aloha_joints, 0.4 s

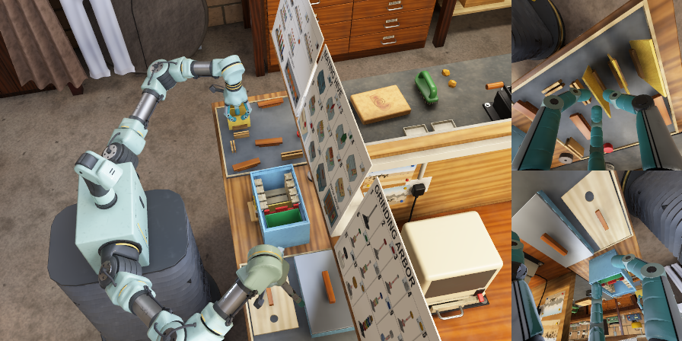R joints 129 56 -98 83 -100 122 54, 484 -320 229, 13 34 -93, -50 84 23, 101, tips 0 -109 130, 29 16 146, -29 17 147. L joints 112 63 -95 91 -125 129 72, 475 420 84, 0 -3 -100, 0 100 -3, 22, tips 0 19 146, 17 -10 147, -16 -9 146. Torso joints 234. Base. Camera 414 -936 1527, 5 60 -80, 98 -16 -7
[1.956, 1.099, -1.666, 1.584, -2.181, 2.254, 1.265, 0.15, 0.000, 0.019, 0.146, 0.017, -0.010, 0.147, -0.016, -0.009, 0.146, 2.243, 0.973, -1.705, 1.456, -1.738, 2.133, 0.940, 0.71, 0.000, -0.109, 0.130, 0.029, 0.016, 0.146, -0.029, 0.017, 0.147, 0.234, 0.000, 0.000, 0.000]

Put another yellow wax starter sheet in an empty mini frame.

[1.938, 1.103, -1.659, 1.592, -2.179, 2.237, 1.278, 0.16, 0.000, 0.019, 0.146, 0.017, -0.010, 0.147, -0.016, -0.010, 0.146, 2.243, 0.973, -1.705, 1.456, -1.738, 2.133, 0.940, 0.72, 0.000, -0.110, 0.131, 0.029, 0.017, 0.146, -0.028, 0.016, 0.147, 0.234, 0.000, 0.000, 0.000]
